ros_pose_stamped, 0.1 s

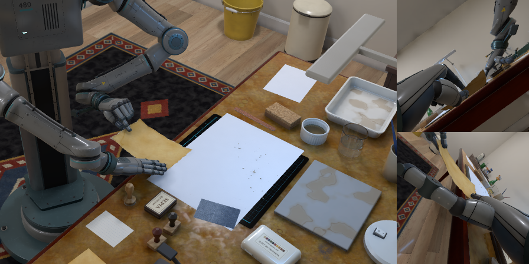R 583 140 -25, 16 20 -97, -22 96 16, 93, tips 123 8 34, 26 141 91, 4 150 97, -17 141 93, -39 120 81. L 390 182 28, 79 31 -53, -49 -21 -85, 0, tips 17 -47 121, 16 -61 122, 7 -34 73, -8 -29 64, -17 -31 56. Camera 1628 -213 1104, -68 36 -64, 41 91 7
right_pose: {position: {x: 0.5827, y: 0.1395, z: -0.0253}, orientation: {x: -0.101, y: 0.987, z: 0.090, w: 0.092}}
right_gripper: {position: 0.0931}
right_thumb: {thumb_x: 0.1226, thumb_y: 0.0076, thumb_z: 0.0340}
right_index: {index_x: 0.0265, index_y: 0.1413, index_z: 0.0909}
right_middle: {middle_x: 0.0044, middle_y: 0.1500, middle_z: 0.0965}
right_ring: {ring_x: -0.0172, ring_y: 0.1414, ring_z: 0.0930}
right_little: {little_x: -0.0394, little_y: 0.1203, little_z: 0.0812}
left_pose: {position: {x: 0.3903, y: 0.1822, z: 0.0283}, orientation: {x: -0.726, y: 0.489, z: -0.275, w: 0.397}}
left_gripper: {position: 0.0000}
left_thumb: {thumb_x: 0.0172, thumb_y: -0.0473, thumb_z: 0.1213}
left_index: {index_x: 0.0162, index_y: -0.0606, index_z: 0.1219}
left_middle: {middle_x: 0.0068, middle_y: -0.0343, middle_z: 0.0728}
left_ring: {ring_x: -0.0076, ring_y: -0.0290, ring_z: 0.0644}
left_little: {little_x: -0.0167, little_y: -0.0309, little_z: 0.0565}

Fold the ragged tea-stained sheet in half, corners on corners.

right_pose: {position: {x: 0.5829, y: 0.1396, z: -0.0263}, orientation: {x: -0.102, y: 0.987, z: 0.087, w: 0.093}}
right_thumb: {thumb_x: 0.1225, thumb_y: 0.0071, thumb_z: 0.0338}
right_index: {index_x: 0.0269, index_y: 0.1405, index_z: 0.0921}
right_middle: {middle_x: 0.0045, middle_y: 0.1498, middle_z: 0.0972}
right_ring: {ring_x: -0.0172, ring_y: 0.1412, ring_z: 0.0926}
right_little: {little_x: -0.0401, little_y: 0.1204, little_z: 0.0806}
left_pose: {position: {x: 0.3916, y: 0.1831, z: 0.0293}, orientation: {x: -0.732, y: 0.492, z: -0.271, w: 0.385}}
left_gripper: {position: 0.0006}
left_thumb: {thumb_x: 0.0163, thumb_y: -0.0586, thumb_z: 0.1162}
left_index: {index_x: 0.0172, index_y: -0.0494, index_z: 0.1187}
left_middle: {middle_x: 0.0066, middle_y: -0.0336, middle_z: 0.0706}
left_ring: {ring_x: -0.0079, ring_y: -0.0291, ring_z: 0.0632}
left_little: {little_x: -0.0161, little_y: -0.0309, little_z: 0.0573}
